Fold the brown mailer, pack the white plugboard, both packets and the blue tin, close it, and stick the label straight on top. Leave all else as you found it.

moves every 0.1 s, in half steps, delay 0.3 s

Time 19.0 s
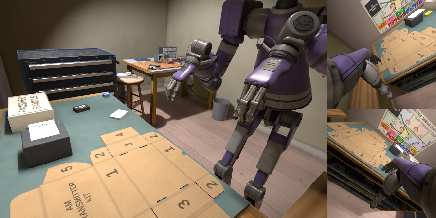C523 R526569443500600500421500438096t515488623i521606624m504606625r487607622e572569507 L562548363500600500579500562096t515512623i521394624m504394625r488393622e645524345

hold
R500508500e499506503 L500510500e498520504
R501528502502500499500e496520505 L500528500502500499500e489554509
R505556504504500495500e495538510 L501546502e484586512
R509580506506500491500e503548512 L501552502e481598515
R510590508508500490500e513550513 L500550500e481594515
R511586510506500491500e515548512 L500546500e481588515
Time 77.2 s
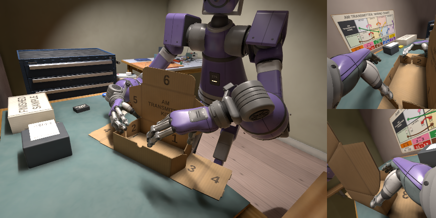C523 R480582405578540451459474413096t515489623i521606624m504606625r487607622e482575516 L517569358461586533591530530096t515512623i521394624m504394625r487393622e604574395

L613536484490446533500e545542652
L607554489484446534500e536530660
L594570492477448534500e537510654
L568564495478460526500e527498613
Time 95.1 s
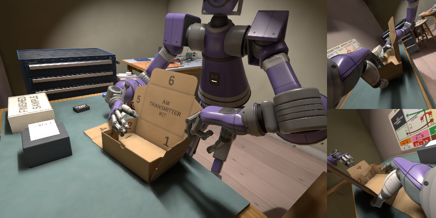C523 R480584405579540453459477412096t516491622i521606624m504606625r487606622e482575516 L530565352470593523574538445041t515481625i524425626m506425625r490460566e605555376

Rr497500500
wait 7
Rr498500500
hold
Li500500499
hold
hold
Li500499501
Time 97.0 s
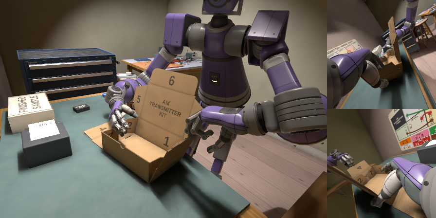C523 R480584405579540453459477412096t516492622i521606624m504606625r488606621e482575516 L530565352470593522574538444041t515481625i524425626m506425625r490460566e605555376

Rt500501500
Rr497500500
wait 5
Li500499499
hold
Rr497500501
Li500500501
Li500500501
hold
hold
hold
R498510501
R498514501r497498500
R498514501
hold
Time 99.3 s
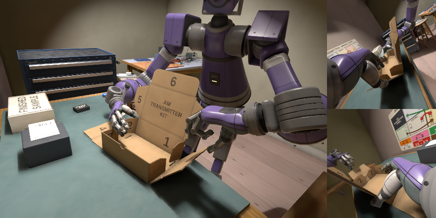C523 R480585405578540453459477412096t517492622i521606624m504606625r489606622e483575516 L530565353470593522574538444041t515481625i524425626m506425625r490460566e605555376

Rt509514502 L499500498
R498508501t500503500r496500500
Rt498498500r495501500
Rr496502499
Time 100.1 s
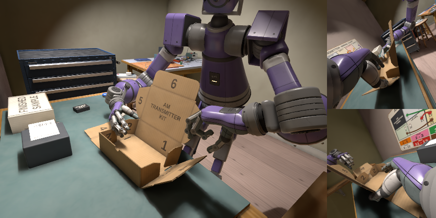C523 R480585405579540453459477412091t524500625i521606624m504606625r487609621e483576516 L530565352470593522574538444041t515481625i524425626m506425625r490460566e605555376

L480504510505512504500
L465506520508524509500
L477512527508522509500
L505514526
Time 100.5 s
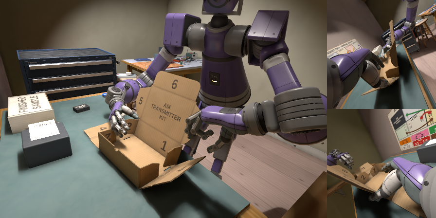C523 R480586405579540453459477412092t524499625i521606624m504606625r487610620e483576516 L530565352470593522574538444041t515481625i524425626m506425625r490460566e605555376

L525518524501502502500
L527518523
L525520524
L523520525
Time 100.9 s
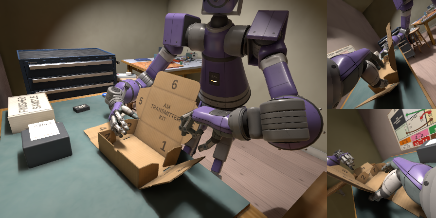C523 R480586405579540453459477412091t524500625i521606624m504606625r487610620e483576516 L528567358468590530565544437041t515481625i524425626m506425625r490460566e602557378

L523520525
L520520528
L520520528
L518516524
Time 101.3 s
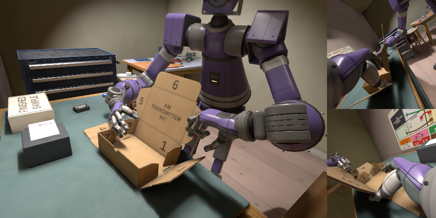C523 R480586405579540453459477412092t523499625i521606624m504606625r486610620e483576516 L533571363468590530564544437041t515481625i524425626m506425625r490460566e609562382

Rt501504500 L512510516
Rt501507500 L502502503
Rt502508500 L489492486
Rt502508500 L478482474
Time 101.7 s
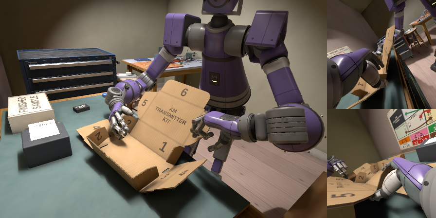C523 R480586405579540453458478412091t524500625i521606624m504606625r484609620e483576516 L537575368468590530564544437041t515481625i524425626m506425625r490460566e614565385

Rt501506500 L472476468
L471474466500500496500
Rt501502500i500499500 L471472466497496492500
L471470469497490488500
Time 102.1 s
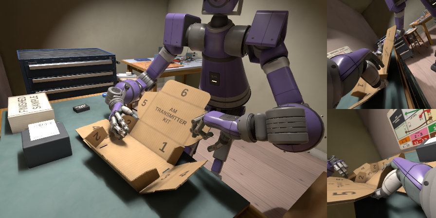C523 R480586405579540453458479412083t525508625i521606624m504606625r484609620e483576516 L534573365468590531564544437041t515481625i524425626m506425625r490460566e609562382

L468466473495484482500
L469466477494484480500
Rt501502500i500501500 L479476485494488487500
hold
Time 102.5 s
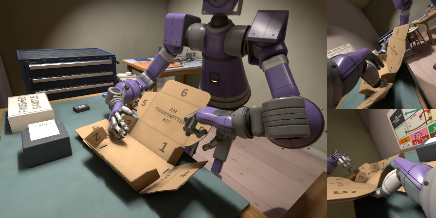C523 R480586405579540453458479412081t525510625i521605624m504606625r484609620e483576516 L529568359472592529568540439041t515481625i524425626m506425625r490460566e603557378

hold
Rt500501500i500498500 L503500501500500500500
Ri500498501
R498500501i500499500 L503498501501498502500t500497500i500503500m500503500
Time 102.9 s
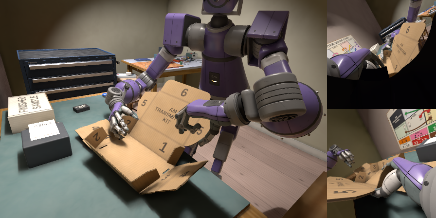C523 R480586405579540453458479412081t525511625i521607624m504606625r484609620e483576516 L525563356479595524577531444041t515481625i524425626m506425625r490460566e599553375

R487498506i500501500 L527484504505482511500t500496499m500502499
R474494514t500499500i500502500r500501500 L552468512510466522500t501483497i499508499m500508498r500500498
R463490524t500498500i500503499 L568460518513458527500t500497500i500503500m500504500r501500500
R456488528t501497500i500502499 L566462522514456529500t501490498i500506499m500505499r500500499
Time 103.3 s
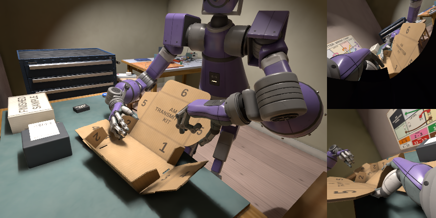C523 R480586405579540453458479412080t525511625i521605624m504606625r484609620e483576516 L525563356479595524577532444041t515481625i524425626m506425625r490460566e600553375

R448486531500496504500t501497500i500503499 L558470527514456529500t500506501i501499500m500499501r500500501
R444484531502490511500t499493499 L549482535514456529500
R441486523503480527500t494484498i500501499r502498501 L540494543514456529500
R439488515504470543500t491477496i500499500r503498501 L532504551515456531500
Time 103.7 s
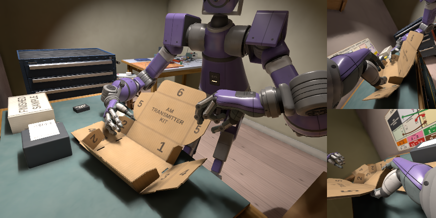C523 R472584410579540453458479412083t525508625i521606624m504606625r484610620e480573518 L538554359453586521582551474023t516470623i523432625m506432624r490460565e624564388

R442490509506464553500t493483497i500498501r503498501 L527510554515456531500
R443492508507462555500t496493499r502498500 L523512551514460526500
R447494506507460555500t499500501r501499500 L514510534508474516500
R455496500505460556500t499502501 L504504514
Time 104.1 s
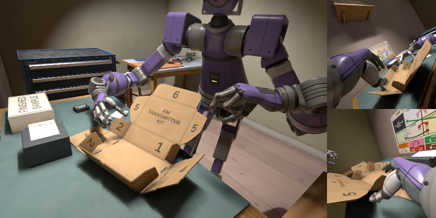C523 R459582415574558466479473406096t518489623i521607623m504606625r486608621e469565511 L545553368431572510572569504031t515476624i524430625m506430625r490460566e634577413

R476506489505460556500
R501514480506462553500
R515520476507460555500
R519520474504462554500
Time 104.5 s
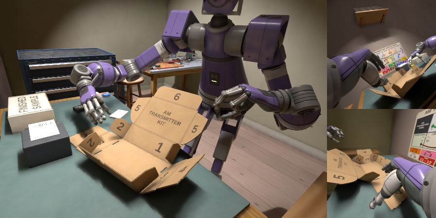C523 R448582416552585487516476404096t516487623i521606624m504606625r487607621e461556501 L547554374423564501563575518031t515476624i524430625m506430625r490460566e635580426

R522522472504460554500
R519522474503464550500
R513514482503476534500
hold
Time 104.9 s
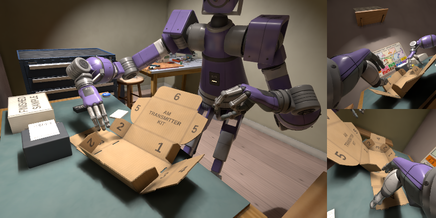C523 R450587412517599501549493413096t515487623i521606624m504606625r488607621e459554494 L547554374423564502564575518031t515476624i524430625m506430625r490460566e635580425

L500500500
hold
hold
hold
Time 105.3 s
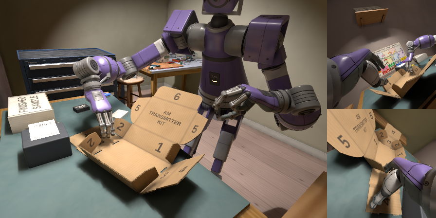C523 R451590409496600504561505421096t515487623i521606624m504606625r488607621e459553492 L547554374423564502564575518031t515476624i524430625m506430625r490460566e635580425

R501500502
R501498502 L501498502
hold
hold
hold
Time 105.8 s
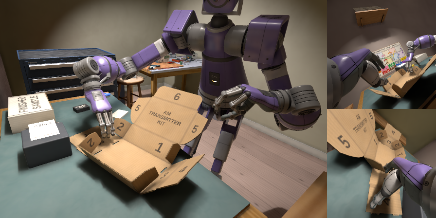C523 R451590409497600504561505421096t515487623i521606624m504606625r488607621e459553492 L547554374423564502564575518031t515476624i524430625m506430625r490460566e635580425

R476504492500492500500 L482506509501498483500t500498500i500502500m500503500
R455510481500486500500 L464510518499498465500t500496500i500504500m500505500
R452520481500486500500 L454514517499498461500e502478432
R468530487500490500500 L456518514500498467500t500496500i500504500m500505500
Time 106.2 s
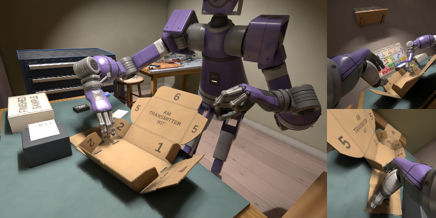C523 R450590409497600504562505422096t515487623i521606624m504606625r488607621e459553491 L546554375426567502566572519030t515476624i524431625m506430625r490460566e636580424

R483536496 L459524510499498477500i500504500m500505500
R493534500 L460528504499498487500t499497500i500504500m500505500
R498522501 L458534501t499497500i500504500m500505500
L461534499t500497500i500504500m500505500
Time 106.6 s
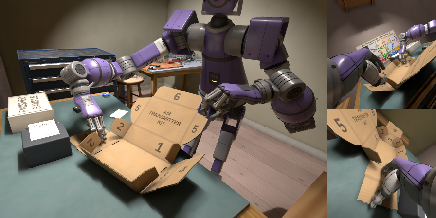C523 R442595406497600504568505427096t515487623i521606624m504606625r488607621e459551483 L538558378444583500581555519020t516471624i524436625m506437625r490460566e634576412

R501518502 L475522497t500497500i500504500m500505500
Rm498499501 L489508498t500497500i500505500m500505500
R501516502 Lt500497500i500505500m500505500
Rm498500502 Lt500496500i500505500m500505500
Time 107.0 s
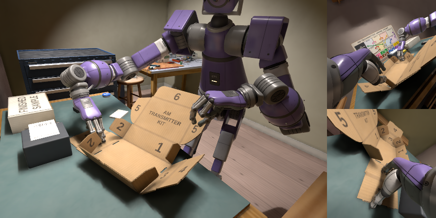C523 R442596406498600501568502427096t515487623i521606624m505607624r488607621e460552484 L530565378446584500583553519011t515468624i524441625m506443625r490460566e629578411

Lt500496500i500505500
L499502498501498502500t500496500i499505500
Rm498500502 L504506500509490511500t500496500
L510512501517480523500t500496500
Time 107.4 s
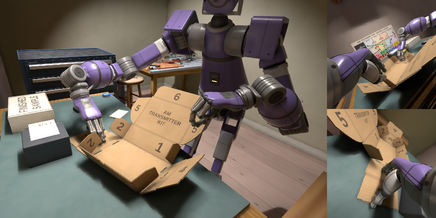C523 R442596406498600500568502427096t515487623i521606624m505606625r488607621e460552484 L530565378446584500583553519001t515464624i524446625m506449625r490460566e629578411

Rm497500502 L512516504520476528500t500496500i500501500
L510518505521474529500
L509518504523472528500t500495498i499504498m500503498e487522603
L509520506523472528500t501487495i498507497m499507496r500500497e482516606
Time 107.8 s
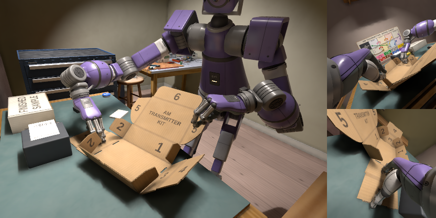C523 R442596406498600500569501427096t515487623i521606624m505606625r488607621e460552484 L531566378437578501574559531000t515460624i523449626m506449625r490460566e630581418

L507518507521474529500t501486494i498507497m499507496e489506597
L504518510521474529500t501495498i500502499m500502499r500500497e507494578
L502520511523474528500t500498500m500501500r500500497e518486562
L502518511523474528500e522484553
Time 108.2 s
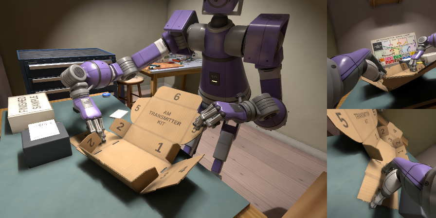C523 R442596406498600500569501427096t515487623i521606624m504606626r488607621e460552484 L533569380421561498550566556000t515458623i523450625m506451624r490460564e628585444

Rm497501501 L500518512521474529500r500499498e517484549
L500518512520474528500i499502500e509488544
L500512507514484517500e504492528
Rm497501500 L498502501e502498506
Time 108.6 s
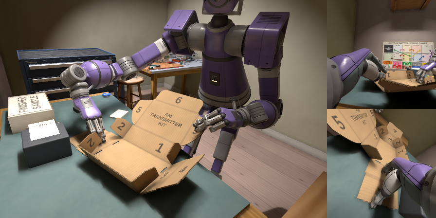C523 R442596406498600500569501427096t515487623i521606624m504606626r488607621e460552484 L534572382412547492527564572000t515459624i524450625m506450625r490460561e631583454

L497494492494508490500i499502499m500501499r500500501e507502477
L497490488484518479500t500498499e514504451
L496486486482522476500r500500502e520502435
L496486486482522476500t501496499e523498428
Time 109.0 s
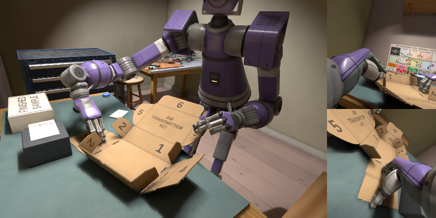C523 R442596406498600500569501427096t515487623i521606624m504606625r488607621e460552484 L534573383409540488517562577000t515459624i524451625m506450625r490459560e633581458

L496486486481524474500e523494421
L495488489482522476500m500501500r500500499e521490425
Rm498501502 L497492492489514486500
hold
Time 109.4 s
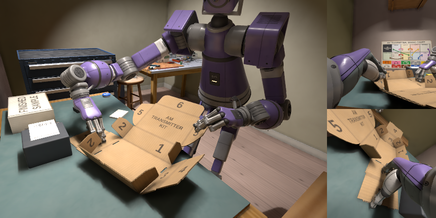C523 R442596406498600501569502427096t515487623i521606624m504606625r488607621e460552484 L533571381416555495540566564000t514460625i523452625m506450625r490459562e638581443

Lt500497498i501498500r500500501
hold
hold
Lt501496499i500499500m500501499
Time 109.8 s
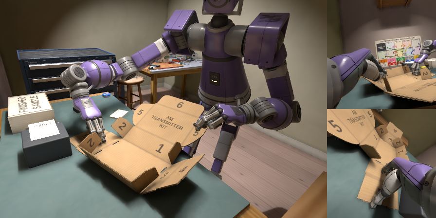C523 R442596406498600500569501427096t515487623i521606624m504606625r488607621e460552484 L533570380420559498548567558000t514460625i523452625m506450625r490459561e640580437

L498502497r500500499
hold
L496502498
Lr500500499
hold
Rm497501500 Lt500496499i501498500
L507498500498504497500t500498499i501495501m500499500
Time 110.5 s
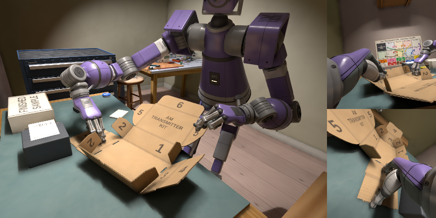C523 R442596406498600500569501427096t515487623i521606624m504606626r488607621e460552484 L533570380420559498547567558000t514460624i523453625m506451625r490459561e640580437

L521492508491510494500t500506500i502489502m500491501r500501502
L533486515486516490500t500514500i502481502m500486501r500501505
L535484518485518491500t500516500i501483500m500482500r500501505
L534484516485520491500i500485499m500487500
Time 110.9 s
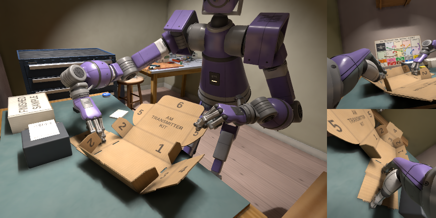C523 R442596406498600500569501427096t515487623i521606624m504607625r488607621e460552484 L535569381421561498551567554000t514461624i523451625m506448625r490459561e644577435

L533486515486520490500i500491499e563432462
Rm497501502 L534486516486520490500t501501500i499496499
L532486517486518490500
L530494517485518491500
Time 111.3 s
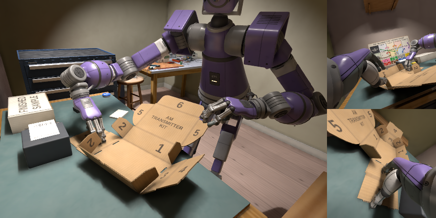C523 R442596406498600501569502427096t515487623i521606624m504607625r488607621e460552484 L542566384425566501560568541029t514476624i524432626m506431625r490460566e655567428

L524504515485520491500
L519518514485522491500
Rm498501501 L514528515484522489500
L509528511487518491500
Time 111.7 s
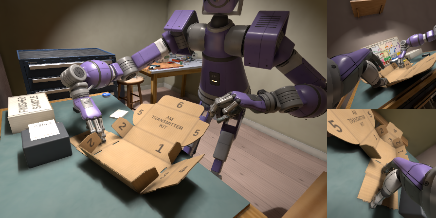C523 R442596406498600500569501427096t515487623i521606624m504606626r488607621e460552484 L550565389431572504571567522031t515476624i523431625m506430625r490460566e665555425

L503516505
L500506500499504498500
hold
hold
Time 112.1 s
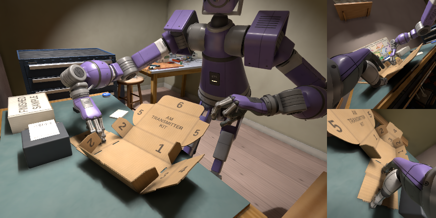C523 R442596406498600500569501427096t515487623i521606624m504606626r488607621e460552484 L552569391435576506576565508031t515476624i523431625m506430625r490460566e664556426

L482510497t500495500i500503500m500505500
Rm497501500 L468520499
L461526499i500503500m500505500
L461526499t500496500i500503500m500505500
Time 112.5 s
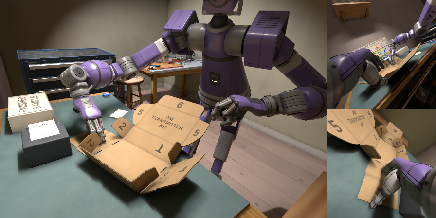C523 R442596406498600500569501427096t515487623i521606624m504606626r488607621e460552484 L551570391435576506576564507029t515475624i523431625m506431625r490460566e664556424

L460526500i500503500m500505500
L464524499t500497500i500503500m500505500
L477514501t500497500i500503500m500505500
Lt500497500i500503500m500505500
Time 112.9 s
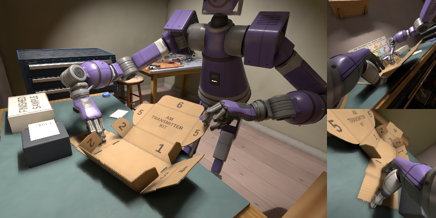C523 R442596406498600501569502427096t515487623i521606624m504607625r488607621e460552484 L543575392435576506576564507018t515470624i523435625m506438625r490460566e659560419

Lt500497501i500503501m500505500
Rm498501502 Lt500497501i500503501m500505500
Lt500496500i500504500m500505500
L499502498501498502500t500494500i500506500m500504500
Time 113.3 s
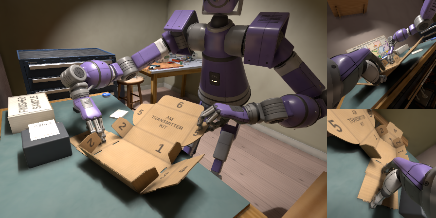C523 R442596406498600501569502427096t515487623i521606624m504607625r488607621e460552484 L541577392435576506576564507010t515466624i523439625m506444625r490460566e657561418

L503508498512492511500t500494500i500506500m500501500
L508514497521484522500t500499499i500506499
L508516497526480529500t500493498i500503499m500504498
L506516498526478529500t501486495i499505498m499510496r500499498
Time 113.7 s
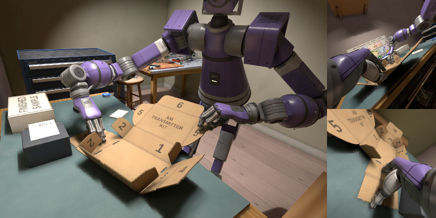C523 R442596406498600500569501427096t515487623i521606624m504606626r488607621e460552484 L541577392433574507574566511002t515463625i523444626m506447626r490460566e657562420

L506516501526478529500t502477491i498507496m499513493r500500497
L504516502527480528500t503475490i498509496m499514492r500500497
L502518503527480528500m499514492r500500497
L502516506526480529500i499506497r500500497
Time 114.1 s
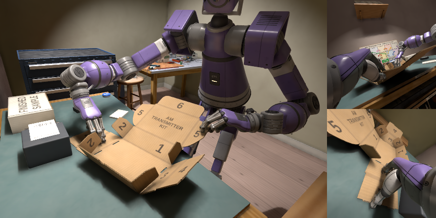C523 R442596406498600500569501427096t515487623i521606624m504606626r488607621e460552484 L542579392418557507556576534000t515461625i523448625m506447626r490459564e651572441

L499518510526478529500m496515492e442516587
Rm497501500 L496516509526478529500r500499497e453506571
L495518510528478529500e449504568
L494516509526480526500
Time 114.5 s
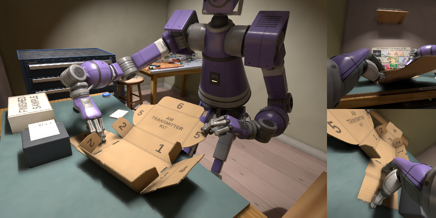C523 R442596406498600500569501427096t515487623i521606624m504606626r488607621e460552484 L543582393407537503533577555000t514461624i523450624m508446626r490460561e640577461

L494512506517488515500t506476490i498506498r500499497
Rm498501501 L493506500505498504500
L494498494494508490500
L494490490486516478500
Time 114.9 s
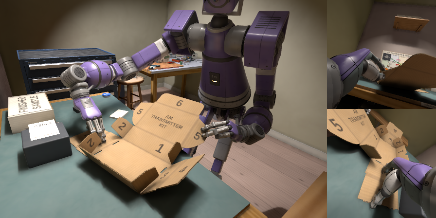C523 R442596406498600500569502427096t515487623i521606624m503607625r488607621e460552484 L543584395402520494511571570000t513461625i523449624m501447626r490458558e630578473

L492486488482520471500
L494486487481520470500
L494486487481520470500e563484412
Rm499501502 L494486487481520474500e557480411
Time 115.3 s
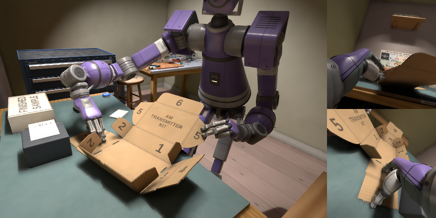C523 R443596406498600501569502427096t515487623i521606624m504606625r488607621e460552484 L543582394405530500524575562000t513461625i523449624m501447626r490458556e638577465

L495492492488512481500e537484439
Lt505476490i499507497m504515491r500499500e516492473
L498502497
hold
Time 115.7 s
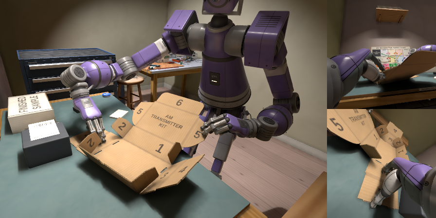C523 R442596406498600500569502427096t515487623i521606624m504607625r488607621e460552484 L542580392412547507544576548000t514461625i523449624m501448626r490458556e648574449

hold
R500510500 Lt504472488i497509496m500516491
R500502500 Lt504469485i497511495m500517490
R500494500
R503490501m498500500 L500502500t504469485
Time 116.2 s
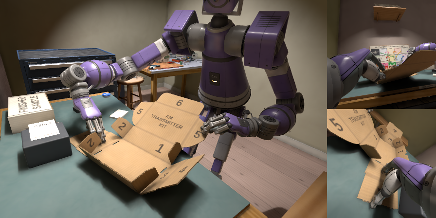C523 R442596406498600500569501427096t515487623i521606624m504606626r488607621e459552484 L542580392412547507544576548000t514461625i523449624m505448626r490457556e649574449

R514490510m499500499 L511502510500502500500
R526496519m501499499 L526500519
R535500525 L535500525
R537500524e499506539 L536500527
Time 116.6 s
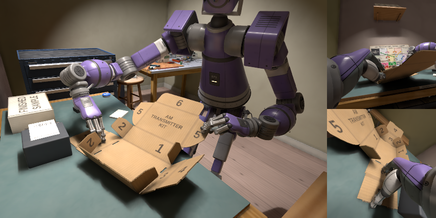C523 R443594406497600503568504427096t515487623i521606624m502607627r488607621e459552485 L542580392412547507545575548000t515461625i523449624m507447626r490457556e649574450

R535500525 L535502525
R534500523 L534502523
R535502525 L534500523e514476536
R531500523 L531500523e513476532
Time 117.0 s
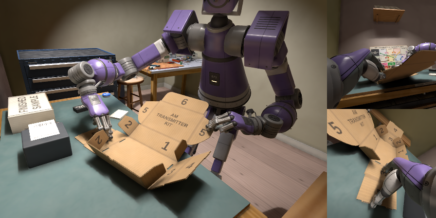C523 R450594411496600503568505427096t515487623i521606624m503606626r488607621e459553493 L549580397412547507545576548000t515461625i523449624m507448626r490457556e651570459

R520500513 L520502513
L508502505
R500502500
R500502500
